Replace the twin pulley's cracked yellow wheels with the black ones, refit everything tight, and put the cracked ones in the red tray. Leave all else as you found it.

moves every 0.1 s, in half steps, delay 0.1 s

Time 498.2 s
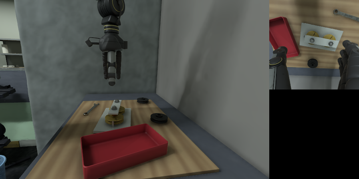C512 R478518390500600500485500599152t500408676i530590678m500590678r470590678e416372330

hold
Ri500503499r500503499
Ri500513494r500513494
Ri500520490r500520490
Ri500528483r500528483
Ri500521485r500521485
Ri500511491r500511491
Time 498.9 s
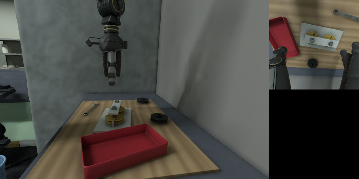C512 R478518390500600500485500599152t500407676i530619662m500590678r470619662e416372330

Ri500505496r500505496
hold
Ri500507494r500507494
R500496500500502500500t500504500m500497500
R500490500500506500500t500507500m500493500
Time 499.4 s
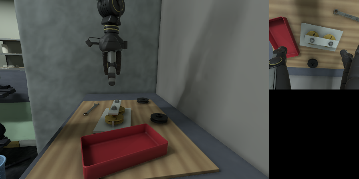C512 R478518390500600500485500599152t500408676i530623658m500589678r470623658e415372330

R501482497500512500500t500510500m500490500
R503480497500514500500t500510499m500490499
R506492493500518500500t500510499m500490499
R507514490500520500500t500508500m500490500
R507532490500522500500t500507500m500490500
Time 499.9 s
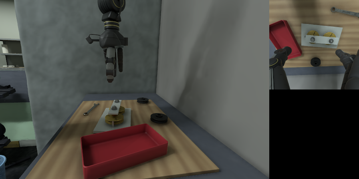C512 R479516389500600500499500600127t500423676i530625657m500573678r470625657e414371331

R507538490500524500500t500506500m500489500
R506532493500522500500t500507500m500489500
R504524494500516500500t500507500m500489500
R503514497500508500500t500508499m500489500
Rt500508500m500488500
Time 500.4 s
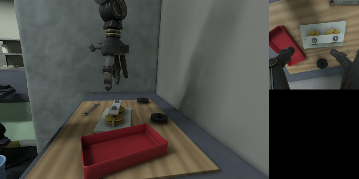C512 R480523387500600500514500599101t500433676i530625657m500556678r470625657e417373333

R500502500t500509499m500488497
Rt500509500m500488492
Rt500509500m500489488
Rt500509500m500490485
Rt500509500m500490490
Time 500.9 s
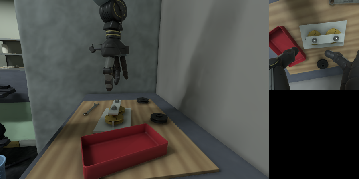C512 R480524387500600500514500599069t500445676i530625657m500537665r470625657e418373333

Rt500510495m500490495
Rt500511490m500490499
Rt500511485m500493499
Rt500511486m500494499
Rt500510491m500495500
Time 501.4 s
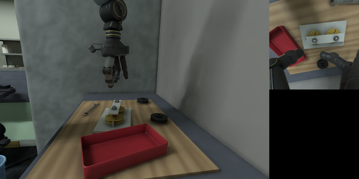C512 R480523387500600500514500599039t500462662i530625657m500524660r470625657e418373333

Rt500508496
Rt500506499
Rt500505501
R500500500500502500500t500506501
R500500500500522500500t500506501
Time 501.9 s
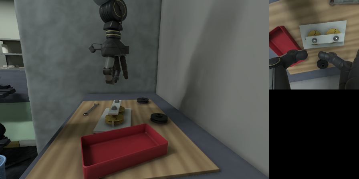C512 R480523387500600500515500599025t500472658i530625657m500521660r470625657e418373333

R500500500500546500500t500505500
R500498500500572500500t500501499i500499500m500497499r500499500
R502498499500590500500i500500499m500500499r500500499
R502498499500602500500t500500499i500501499m500499499r500501499
R502500499500604500500t500502500m500501500
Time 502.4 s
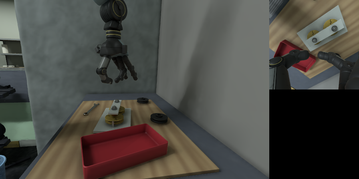C512 R481523387500600500570500571021t500475657i530624657m500520659r470624657e414372340

R499500498500604500500
R499500498500604500500
R499500498500604500500
R502500499500602500500
R501500497500602500500
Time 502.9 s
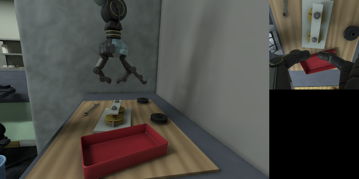C512 R481524387500600501599500488019t500477657i530625657m500520659r470625657e409371349

R499500498500602500500
R497500499498604501500
R497500499498604501500
R500500500500602500500
R499500498500602500500
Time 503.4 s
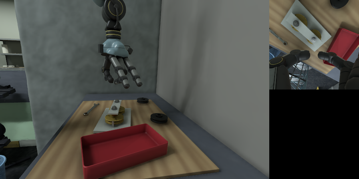C512 R480524386500600501552501414019t500477657i530625657m500520659r470625657e405371358

R499500498500604500500
R497500499498604501500
R498500501498602501500
R498500501498602501500
R500500500500596500500
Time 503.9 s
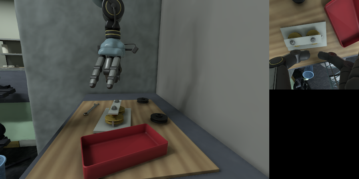C512 R480523386500600500465500406019t500477657i530625657m500520660r470625657e400372368

R500500500500582500500
R500500500500558500500e491504518
R498500501500530500500
hold
hold
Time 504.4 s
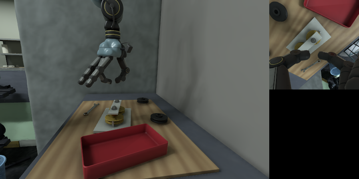C512 R480523387500600501428501431019t500477657i530625657m500520660r470625657e398373372

hold
R501512497498504501500
R500526496498510501500
R500546496500520500500
R500560496500526500500
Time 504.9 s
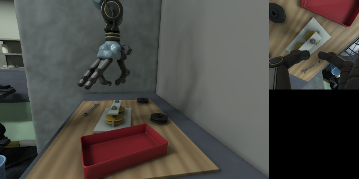C512 R480528386500600500424500435019t500477657i530625657m500520660r470625657e400376375

R500562496500528500500
R501558497500524500500
R499546498500516500500
R499536498
R500522500
